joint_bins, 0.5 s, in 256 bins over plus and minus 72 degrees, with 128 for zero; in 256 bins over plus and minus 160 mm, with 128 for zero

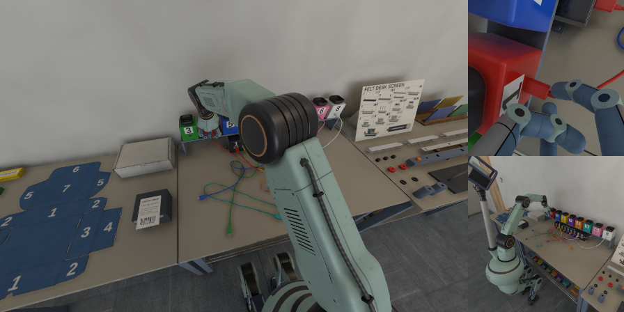R joints -17 35 65 -14 54 -142, 645 164 150, 30 -5 -95, -92 24 -30, 24, tips 0 28 102, 15 7 145, -10 10 144. Torso joints 146. Base. Camera 60 192 644, 64 -16 -75, -24 -97 0

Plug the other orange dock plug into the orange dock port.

128 128 128 128 128 128 48 128 128 128 125 128 129 128 125 130 128 128 128 128
